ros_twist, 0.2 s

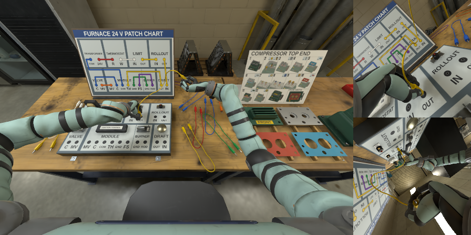R 582 -31 235, 81 56 14, -57 82 0, 0, tips 14 34 90, 17 41 91, 6 38 53. L 503 198 75, 14 -12 -98, -99 0 -14, 4, tips 14 -29 104, 20 -45 105, 6 -46 106. Base. Head 0 49. Camera 120 0 568, 58 0 -81, 0 -100 0

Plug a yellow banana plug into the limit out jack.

right_twist: {linear: {x: 0.000, y: 0.000, z: 0.000}, angular: {x: 0.00, y: 0.00, z: 0.00}}
right_gripper: {position: 0.000}
right_thumb: {thumb_x: 0.000, thumb_y: 0.000, thumb_z: 0.000}
right_index: {index_x: 0.000, index_y: 0.000, index_z: 0.000}
right_middle: {middle_x: 0.000, middle_y: 0.000, middle_z: 0.000}
left_twist: {linear: {x: 0.000, y: 0.001, z: -0.034}, angular: {x: 0.00, y: 0.00, z: 0.00}}
left_gripper: {position: 0.000}
left_thumb: {thumb_x: 0.000, thumb_y: 0.000, thumb_z: 0.000}
left_index: {index_x: 0.000, index_y: 0.000, index_z: 0.000}
left_middle: {middle_x: 0.000, middle_y: 0.000, middle_z: 0.000}
cmd_vel: {linear: {x: 0.000, y: 0.000}, angular: {z: 0.00}}
head: {pan: 0.00, tilt: 0.00}
